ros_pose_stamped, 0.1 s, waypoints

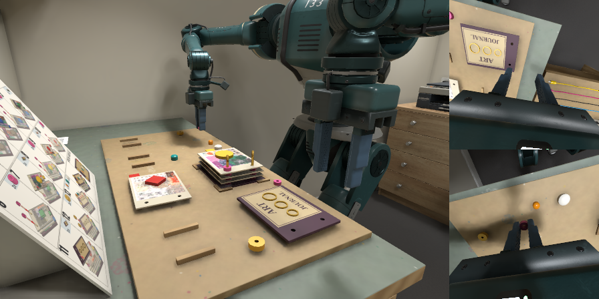R 333 -198 871, 0 -1 -100, 0 100 -1, 16. L 365 398 943, 0 0 -100, 1 100 0, 48. Base. Camera 664 649 1097, -42 -85 -32, -90 45 -1
right_pose: {position: {x: 0.3332, y: -0.1978, z: 0.8714}, orientation: {x: -0.002, y: 1.000, z: -0.006, w: 0.001}}
right_gripper: {position: 0.0162}
left_pose: {position: {x: 0.3646, y: 0.3980, z: 0.9426}, orientation: {x: 0.003, y: 1.000, z: 0.000, w: 0.002}}
left_gripper: {position: 0.0479}
base: {forward: 0.0000, left: 0.0000, turn_left: 0.000}

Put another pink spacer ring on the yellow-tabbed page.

right_pose: {position: {x: 0.3342, y: -0.1673, z: 0.8755}, orientation: {x: 0.002, y: 1.000, z: -0.004, w: 0.002}}
right_gripper: {position: 0.0114}
left_pose: {position: {x: 0.3652, y: 0.3989, z: 0.9422}, orientation: {x: 0.008, y: 1.000, z: 0.002, w: 0.001}}
base: {forward: -0.0006, left: -0.0003, turn_left: 0.000}
